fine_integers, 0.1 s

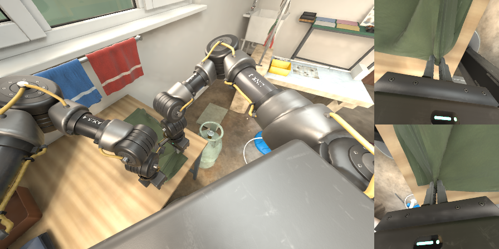R 386 -104 46, 0 0 -100, 88 48 0, 6. L 294 29 45, 0 0 -100, -88 -48 0, 13. Base. Head -25 53. Camera 118 -31 610, 55 -26 -79, -42 -91 0
38641,-10423,4631,15965,27043,9,550,29437,2884,4503,-27037,15988,45,1261,0,0,0,-4360,9179

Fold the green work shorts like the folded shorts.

38868,-10305,6153,15981,27049,-25,432,29702,3105,6046,-27011,15992,57,682,-4,0,-5,-4361,9179
